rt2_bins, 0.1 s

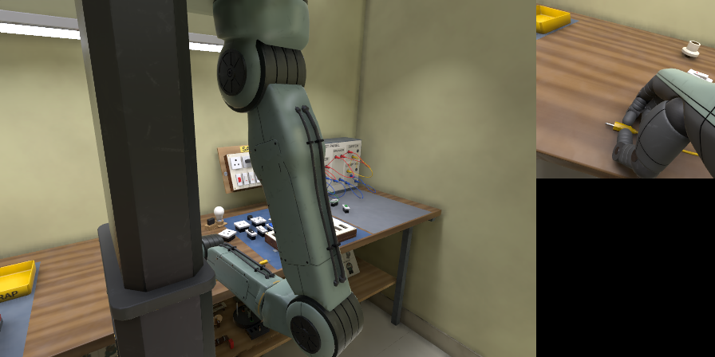R -65 326 -2, -41 6 -91, 7 100 3, 0, tips 23 41 128, 25 66 130, 8 52 80, -13 49 72. Base. Camera -180 -435 551, 51 82 -26, 85 -53 0

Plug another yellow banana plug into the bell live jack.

0 131 129 139 129 129 128 254 128 128 128 128 128 128 128 128 127 128 128 127 128 128 128
